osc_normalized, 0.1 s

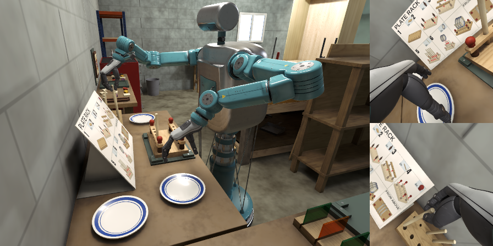R 613 -86 260, -7 3 -100, 98 21 -7, 4, tips 15 35 124, 24 55 125, 7 54 125. L 401 369 106, 0 0 -100, -100 0 0, 96, tips 15 12 123, 21 -106 124, 4 -106 125. Base. Camera 605 1008 516, -30 -87 -39, -95 32 1

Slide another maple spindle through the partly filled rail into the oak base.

[-0.083, 0.110, 0.012, 0.017, 0.034, -0.001, 1.00, 0.000, 0.000, 0.000, -0.003, -0.007, -0.004, 0.000, 0.000, 0.000, 0.000, 0.000, 0.000, 0.000, 0.000, 0.000, -1.00, 0.000, 0.000, 0.000, 0.000, 0.000, 0.000, 0.000, 0.000, 0.000, 0.000, 0.000, 0.000]
